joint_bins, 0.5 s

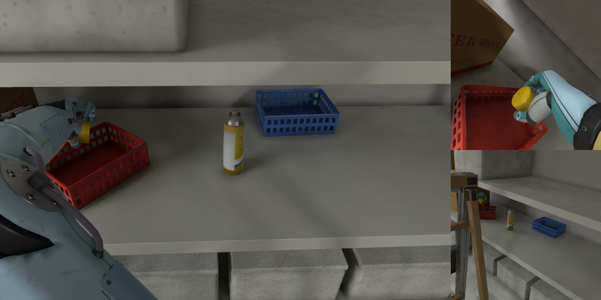R joints 24 49 -50 80 29 6 9, 625 -760 150, 7 -43 -90, 18 -88 44, 48, tips 16 10 124, 21 72 126, 4 73 125, -12 73 122, -28 68 109. Torso joints 852. Camera 293 -22 617, -5 -81 -59, -100 5 1

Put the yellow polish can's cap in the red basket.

136 144 148 141 130 96 131 87 128 128 128 128 128 128 128 128 128 128 128 128 128 128 128 128
